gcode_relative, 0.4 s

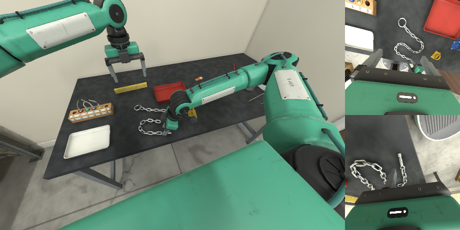R 437 -110 44, 12 32 -94, -94 34 0, 35. L 605 -24 275, 0 0 -100, 0 -100 0, 110. Camera 127 -29 552, 59 -23 -77, -37 -93 0

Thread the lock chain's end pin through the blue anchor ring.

T1 G91 G1 X0.4 Y-1.1 Z-2.0 A0.0 B0.0 C0.5 S30.9
T2 G91 G1 X0.0 Y-0.1 Z0.0
